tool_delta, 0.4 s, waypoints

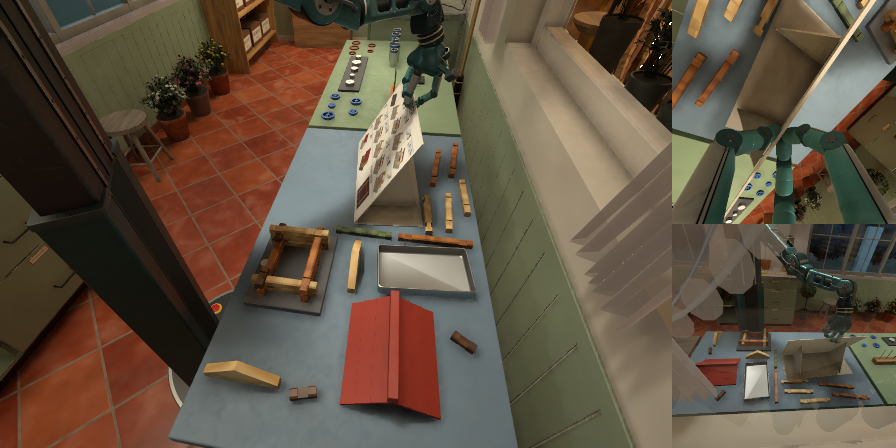R 188 410 853, -25 97 2, -97 -25 7, 0, tips 0 -13 150, 6 3 148, -5 3 148. Base. Camera 666, -2 71 70, 100 3 0

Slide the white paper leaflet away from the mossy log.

R500504501503500500514t500522487i478487482m522487483 B500500500
